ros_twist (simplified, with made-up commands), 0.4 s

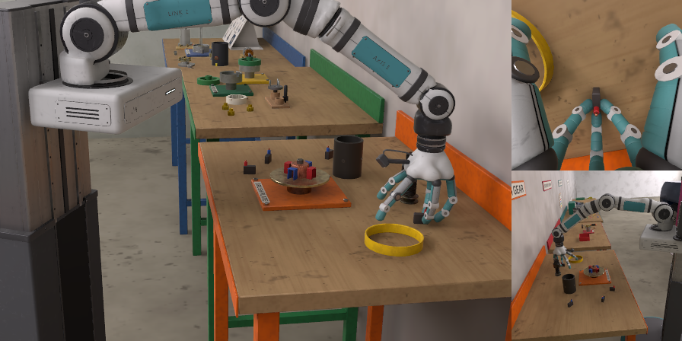R 746 168 21, 1 0 -100, 73 69 0, 89, tips 0 -119 127, 109 -35 131, 8 9 148, -16 22 147, -11 -5 148. Base. Camera 788 -1283 595, -27 91 -32, 96 29 1

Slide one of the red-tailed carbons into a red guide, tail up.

twist: {linear: {x: -0.017, y: 0.002, z: 0.093}, angular: {x: 0.00, y: 0.00, z: -0.03}}
gripper: {position: 0.074}
thumb: {thumb_x: 0.000, thumb_y: 0.000, thumb_z: 0.000}
index: {index_x: 0.000, index_y: 0.000, index_z: 0.000}
middle: {middle_x: 0.000, middle_y: 0.000, middle_z: 0.000}
ring: {ring_x: 0.000, ring_y: 0.000, ring_z: 0.000}
little: {little_x: 0.000, little_y: 0.000, little_z: 0.000}
cmd_vel: {linear: {x: 0.000, y: 0.000}, angular: {z: 0.000}}
